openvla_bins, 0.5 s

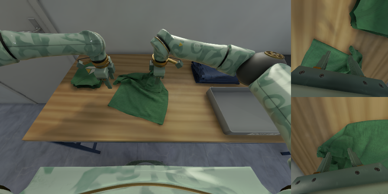R 63 -106 544, 0 40 92, -6 92 -40, 51. L -187 -82 529, 2 51 86, 1 -86 51, 56. Base. Head 0 55. Camera 471, 0 -57 -82

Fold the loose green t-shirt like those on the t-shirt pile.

130 200 87 113 132 135 124 133 162 113 126 145 156 129 128 128 128 128 128
